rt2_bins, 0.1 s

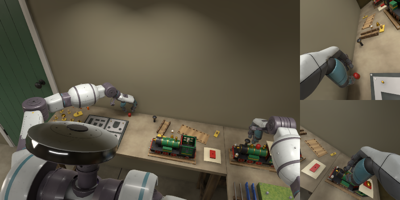R 600 -682 256, 0 0 -100, 100 1 0, 13, tips 22 41 153, 34 75 155, 9 74 154. L 867 98 68, 13 2 -99, -49 87 -5, 29, tips 21 -34 153, 34 -83 155, 9 -83 154. Base. Camera -212 -284 1115, 75 15 -64, 21 -98 1

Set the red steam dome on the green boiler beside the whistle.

0 128 128 128 128 128 128 228 128 128 128 128 128 128 128 128 128 128 128 123 128 128 128 193 128 128 128 128 128 128 128 128 128 128 128 128
